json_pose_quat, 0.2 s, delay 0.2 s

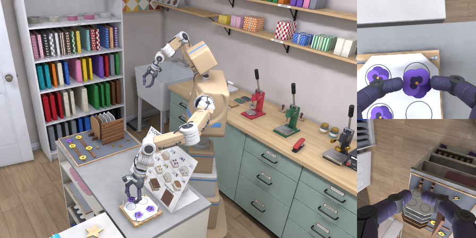R 419 -205 1192, 42 -8 -90, -68 63 -37, 12, tips 0 -14 146, 0 14 146. L 382 676 934, 27 21 -94, 63 -78 0, 32, tips 0 25 130, 0 -24 131. Base. Camera 161 1826 2031, 0 -88 -48, -100 -3 5
{"right": {"position": [0.419, -0.205, 1.192], "rotation": [0.178, -0.411, 0.885, -0.126], "gripper": 0.012, "thumb": [0.000, -0.014, 0.146], "index": [0.000, 0.014, 0.146]}, "left": {"position": [0.382, 0.676, 0.934], "rotation": [0.057, -0.929, -0.327, -0.164], "gripper": 0.032, "thumb": [0.000, 0.025, 0.130], "index": [0.000, -0.024, 0.131]}, "base": [0.000, 0.000, 0.000]}

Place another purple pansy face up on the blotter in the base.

{"right": {"index": [0.000, 0.015, 0.146]}, "left": {"position": [0.383, 0.678, 0.899], "rotation": [0.056, -0.929, -0.326, -0.165], "gripper": 0.017, "thumb": [0.000, 0.021, 0.128], "index": [0.000, -0.018, 0.128]}}
